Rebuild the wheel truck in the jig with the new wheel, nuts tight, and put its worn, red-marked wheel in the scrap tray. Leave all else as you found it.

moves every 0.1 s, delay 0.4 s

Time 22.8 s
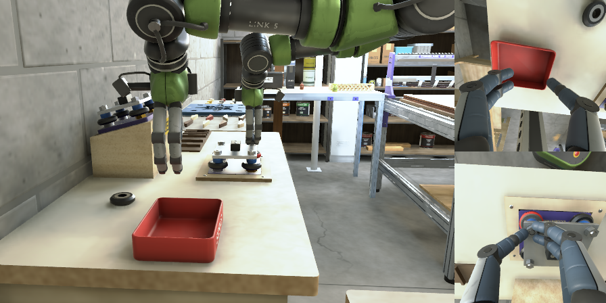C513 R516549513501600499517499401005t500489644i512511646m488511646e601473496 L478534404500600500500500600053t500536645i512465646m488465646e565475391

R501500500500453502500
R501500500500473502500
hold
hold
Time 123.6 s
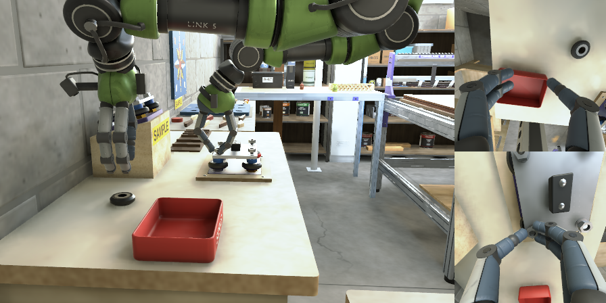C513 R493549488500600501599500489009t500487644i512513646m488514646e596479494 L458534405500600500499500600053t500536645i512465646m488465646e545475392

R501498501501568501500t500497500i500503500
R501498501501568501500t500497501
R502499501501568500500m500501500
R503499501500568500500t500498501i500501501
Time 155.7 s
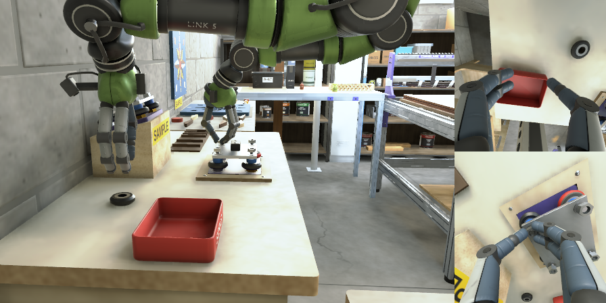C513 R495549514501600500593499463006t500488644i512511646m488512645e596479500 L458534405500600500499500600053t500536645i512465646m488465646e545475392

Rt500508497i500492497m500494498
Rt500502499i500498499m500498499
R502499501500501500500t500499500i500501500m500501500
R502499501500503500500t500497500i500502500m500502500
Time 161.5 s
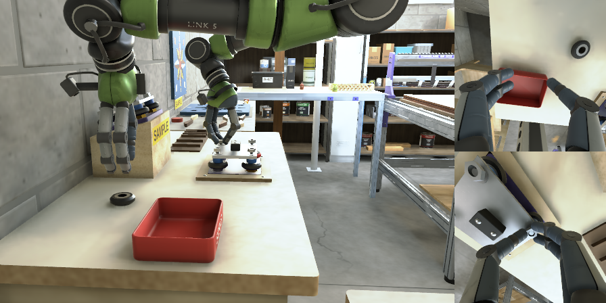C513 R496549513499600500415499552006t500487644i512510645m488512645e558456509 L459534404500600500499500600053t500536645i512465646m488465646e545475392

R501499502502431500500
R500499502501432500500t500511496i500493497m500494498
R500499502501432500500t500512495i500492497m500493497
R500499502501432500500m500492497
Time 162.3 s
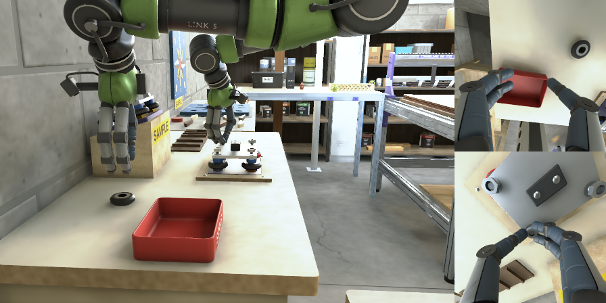C513 R496549514500600499450499413006t500488644i512511645m488512645e569466498 L459534404500600500499500600053t500536645i512465646m488465646e545475392

R500499500500432500500t500510496i500492497m500492497
R500500500500435501500t500511495i500490496m500491496
R501499500500438501500t500512495
R501499500501454502500
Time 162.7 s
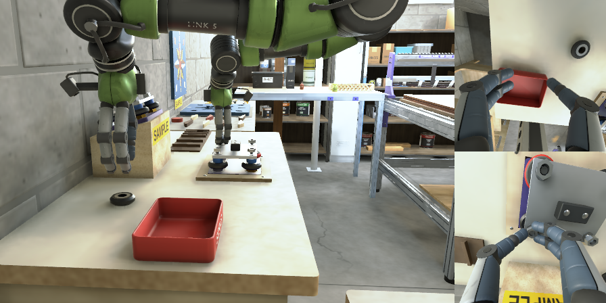C513 R495549515500600500528499404006t500488644i512511646m488512646e585475498 L459534405500600500499500600053t500536645i512465646m488465646e545475392

R501499500500473502500
R501499501
hold
Rt500509496i500492497m500492497
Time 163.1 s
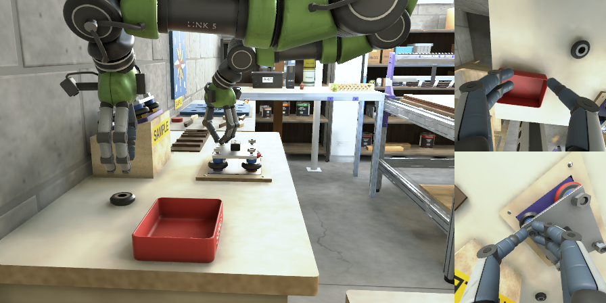C513 R495549514501600500587499450006t500488644i512511646m488512645e595478499 L458534405500600500499500600053t500536645i512465646m488465646e545475392

R501500501500500500500t500509497i500493497
Rt500510496i500491497m500491497
Rt500512495i500490496m500490496
Rt500508497i500493498m500493498
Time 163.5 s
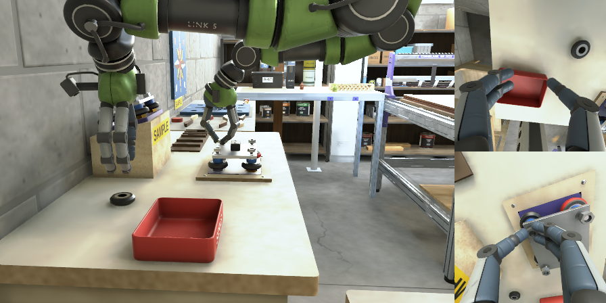C513 R495549514499600500596501472006t500488644i512511646m488512645e597479500 L459534405500600500499500600053t500536645i512465646m488465646e545475392

R501500501500501500500t500502499i500498499m500498499
R502499501500502500500t500499500i500501500m500501500
R502499501500503500500t500497500i500502500m500502500
R502498501500509499500t500496500i500503500m500503500
R502497501500525499500i500503500m500503500
R502495501500542499500i500503500
R502496501500556500500m500502500
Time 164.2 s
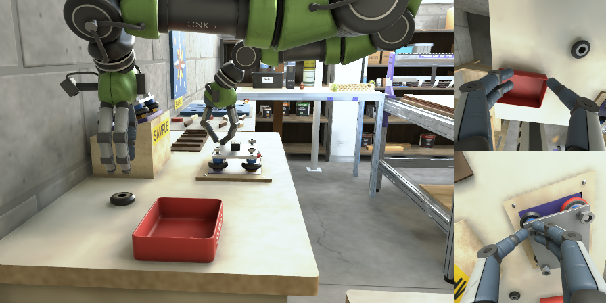C513 R495549514499600500596501472008t500488644i512512646m488514646e597479500 L459534404500600500499500600053t500536645i512465646m488465646e545475392

R501496501500563501500t500498500i500503500m500501500
R502498501501567501500t500497501m500501500
R501498501501568501500
R502499501501568500500t500498501i500502500m500501500
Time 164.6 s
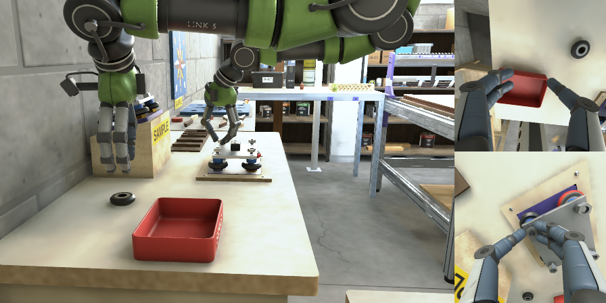C513 R495548514501600500587499450015t500484644i512515646m488517646e596479499 L458534405500600500499500600053t500536645i512465646m488465646e545475392

R502499501500568500500
R502499500500568500500
R503498500500568500500t500499500
R503498500500567500500
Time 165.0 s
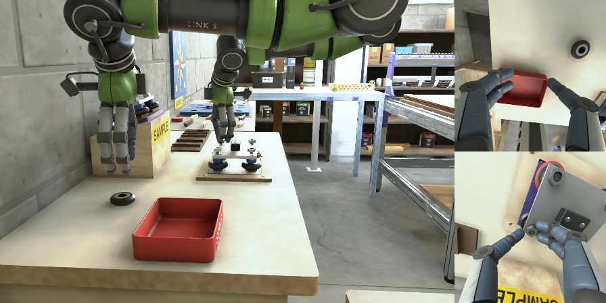C513 R495548515500600500529500404019t500481645i512518646m488518646e586475498 L458534405500600500499500600053t500536645i512465646m488465646e545475392

R503498500500567499500
R503498500500567499500
R503498500500568499500
R503498500500568500500
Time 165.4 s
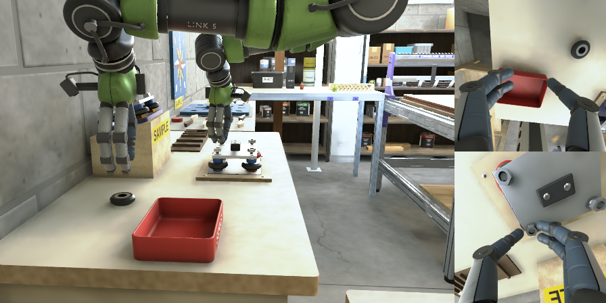C513 R496548514499600500452499412021t500481645i512519646m488519646e571467498 L458534405500600500499500600053t500536645i512465646m488465646e545475392

R503498500499568500500
R502499499499567500500
R502499499499567500500
R502499499499567500500
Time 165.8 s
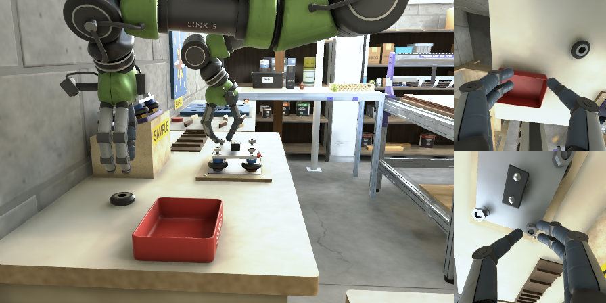C513 R496548514499600501404500472022t500480645i512519646m488519646e558456502 L458534405500600500499500600053t500536645i512465646m488465646e545475392

R502499499499568501500
R501498500500568501500
R501499500500568501500
R501499499499567500500
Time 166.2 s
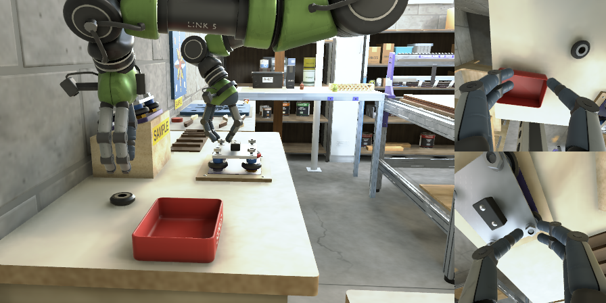C513 R496548514500600501413499549022t500480645i512519646m488519646e559456508 L458534405500600500499500600053t500536645i512465646m488465646e545475392

R501499500499567501500
R500499500499568501500
R500499500500568501500
R500499500499568501500
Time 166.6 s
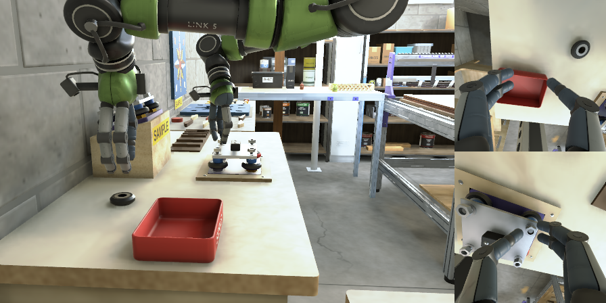C513 R495548514500600501473499596022t500480645i512519646m488519646e572466510 L459534405500600500499500600053t500536645i512465646m488465646e545475392

R501499500500567501500
R501499501500564501500
R500499501500561501500
R499499501500548502500
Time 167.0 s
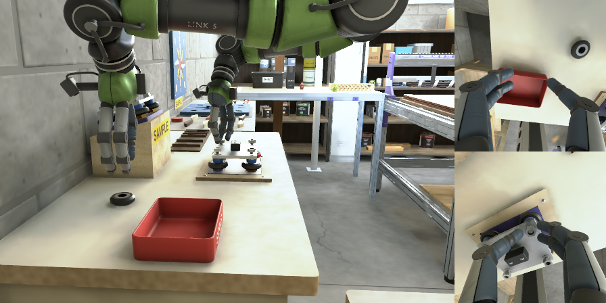C513 R495548514501600501550499586022t500480645i512519646m488519646e586475507 L459534405500600500499500600053t500536645i512465646m488465646e545475392

R499499500500529502500
hold
hold
hold
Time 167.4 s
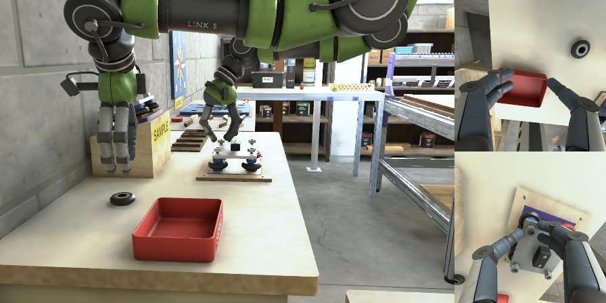C513 R495548514501600500596499528022t500480645i512519646m488519646e596479503 L459534405500600500499500600053t500536645i512465646m488465646e545475392

hold
R502503500500501500500t500505500i500496500m500496500
R502505500500503500500
R502505500i500496500
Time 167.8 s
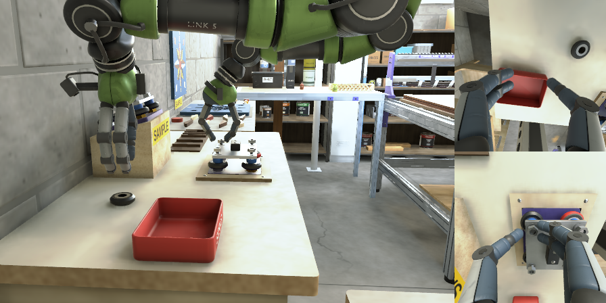C513 R494547514500600500600500503022t500480645i512519646m488519646e597479501 L458534405500600500499500600053t500536645i512465646m488465646e545475392

R501502500500501500500t500505500i500496500m500496500
R501500500500499500500i500496500m500501500
R501500500500494500500t500501500i500496500m500501500
R502500500500479499500t500504498i500497499m500495499
R502500499500461499500t500509495i500494497m500492497
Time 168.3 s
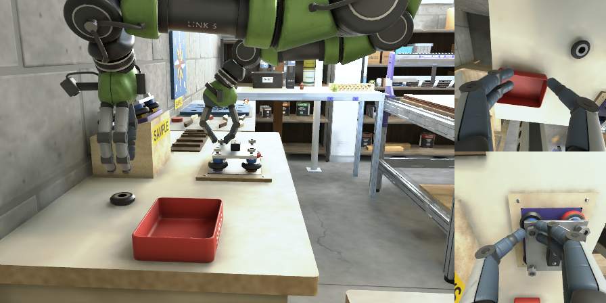C513 R495549514500600500600500501014t500484645i512516646m488516646e597479501 L459534405500600500499500600053t500536645i512465646m488465646e545475392

R502499499500446500500t500507497i500497498m500494498
R502499498499437500500t500508497
R502498498499432500500t500509497i500497499m500495498
R503498498499430500500t500510496i500495498m500493498
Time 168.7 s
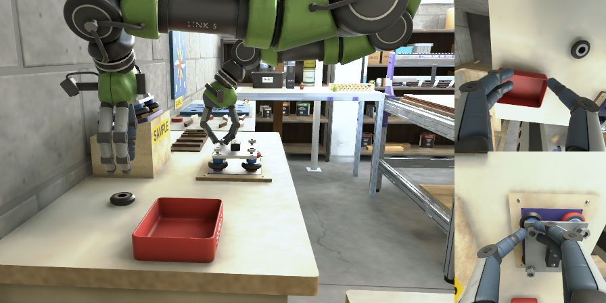C513 R495549514500600500600500508011t500486646i512513647m488516646e597479502 L459534405500600500499500600053t500536645i512465646m488465646e545475392

R503498499499429500500t500512495i500494498m500492497
R504498500499430500500t500513494i500493497m500490496
R504498500499430499500t500514494i500492497m500489496
R504498500499430499500
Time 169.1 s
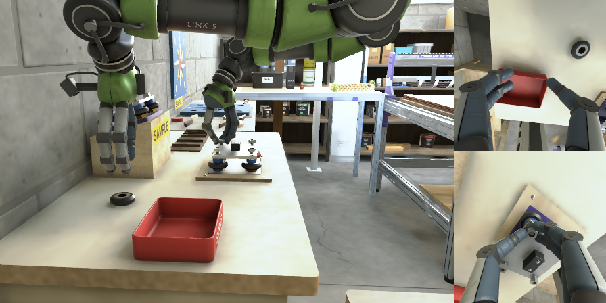C513 R495549513501600501573499568009t500487645i512512645m488514646e590477505 L458534405500600500499500600053t500536645i512465646m488465646e545475392

R504498501499430499500
R504498502499430499500
R504498502500430499500
R503497502500430499500
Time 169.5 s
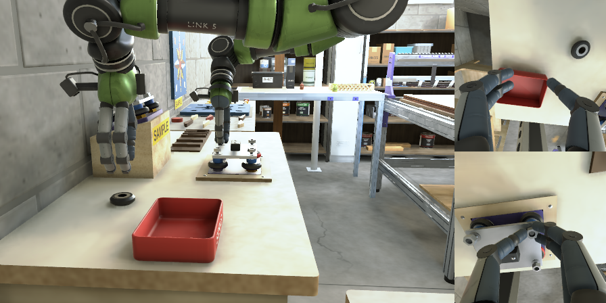C513 R495549513499600501500499600008t500487644i512511645m488514646e577470509 L458534404500600500499500600053t500536645i512465646m488465646e545475392

R503497503501430499500
R503497503500430499500
R502498503500430500500
R502498503500430500500
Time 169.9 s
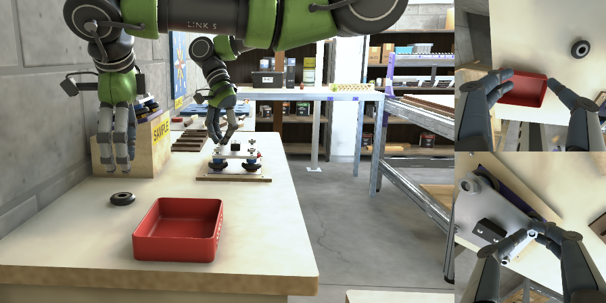C513 R496549513499600500427499568008t500488644i512511645m488514646e562459510 L458534404500600500499500600053t500536645i512465646m488465646e545475392

R501497503501430500500
R501497503501430500500
R500498502501431500500
R500498502501431500500t500510495i500494497m500490496
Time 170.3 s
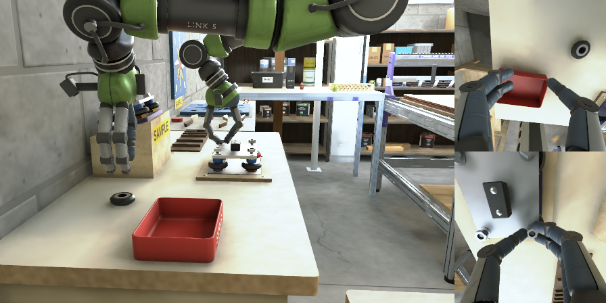C513 R496549514500600500400500493008t500488644i512511645m488514646e556454505 L458534404500600500499500600053t500536645i512465646m488465646e545475392

R499498501501430500500t500512495i500492497m500489496
R500498501501430500500m500488495
R500499500501430500500
R500499500500431500500
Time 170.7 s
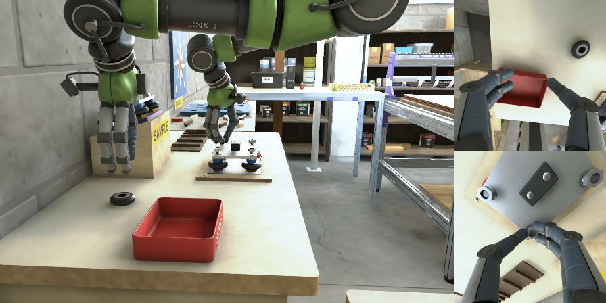C513 R496549514500600499437499422007t500488644i512511645m488514646e567464499 L459534405500600500499500600053t500536645i512465646m488465646e545475392

R500500501501444501500
R501501501501466501500
R501501501
Rt500507497i500496498m500491496
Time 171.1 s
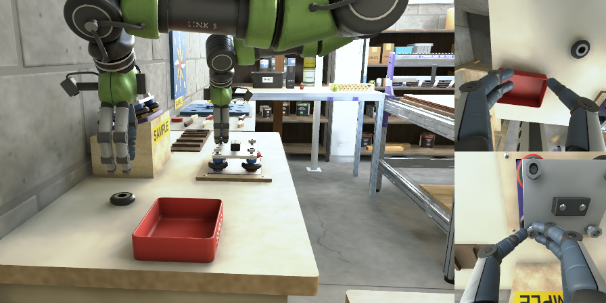C513 R495548515501600500514499401007t500488644i512511645m488514646e582473497 L459534405500600500499500600053t500536645i512465646m488465646e545475392

hold
hold
hold
Rt500505498i500497499m500494498
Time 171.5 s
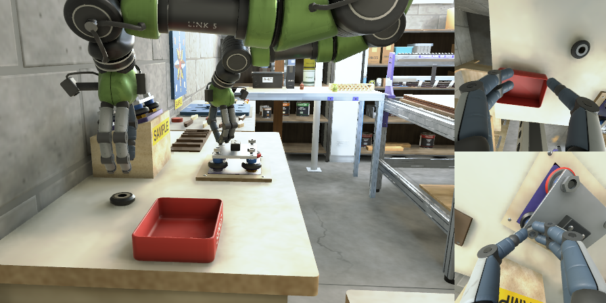C513 R495549515500600501559500420007t500488644i512511645m488514646e591477498 L459534405500600500499500600053t500536645i512465646m488465646e545475392

Rt500502500i500499500m500498500
Rt500499500i500501500m500501500
Rt500498500i500502500m500502500
Rt500497500i500504500m500503500
